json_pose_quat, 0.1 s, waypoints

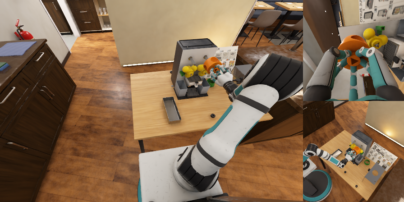R 617 -381 328, 100 1 1, 0 87 -49, 30, tips 0 -22 146, 21 -7 146, 14 19 146, -14 19 146, -21 -7 146. Base. Head -9 52. Camera 16 173 823, 61 -9 -78, -15 -99 0
{"arm": {"position": [0.617, -0.381, 0.328], "rotation": [0.687, -0.182, 0.680, -0.179], "gripper": 0.030, "thumb": [0.000, -0.022, 0.146], "index": [0.021, -0.007, 0.146], "middle": [0.014, 0.019, 0.146], "ring": [-0.014, 0.019, 0.146], "little": [-0.021, -0.007, 0.146]}, "base": [0.000, 0.000, 0.000], "head": [-0.150, 0.900]}

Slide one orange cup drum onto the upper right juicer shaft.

{"arm": {"position": [0.622, -0.381, 0.329], "rotation": [0.682, -0.183, 0.684, -0.184], "gripper": 0.016, "thumb": [0.000, -0.006, 0.138], "index": [0.000, 0.001, 0.134], "middle": [0.001, -0.001, 0.132], "ring": [0.000, -0.001, 0.132], "little": [0.001, 0.001, 0.133]}, "base": [0.000, 0.001, 0.000]}
